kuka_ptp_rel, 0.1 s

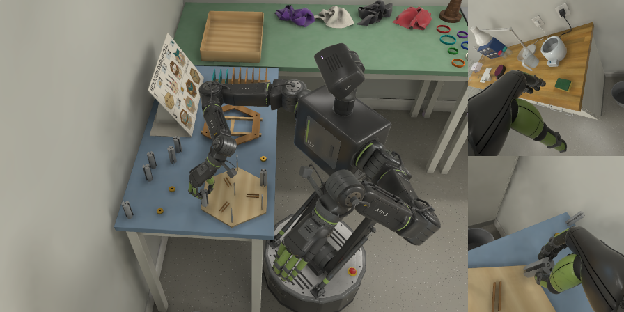R joints 82 48 -83 118 50 -87 80, 492 -178 949, -1 0 -100, 98 -19 -1, 20, tips 15 26 124, 24 60 125, 7 63 125, -10 43 56, -22 42 51. L joints 125 49 -80 72 86 -98 22, 523 340 1286, -1 0 -100, -100 0 1, 96, tips 15 12 123, 21 -106 124, 4 -106 125, -13 -107 122, -28 -104 102. Torso joints 400. Base. Camera 910 681 2207, -36 -56 -75, -82 57 -3

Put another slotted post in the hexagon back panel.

R: PTP_REL {A1 -0.55, A2 0.00, A3 -0.26, A4 -0.14, A5 -0.65, A6 0.43, A7 0.14}
R: GRIP(5.6)
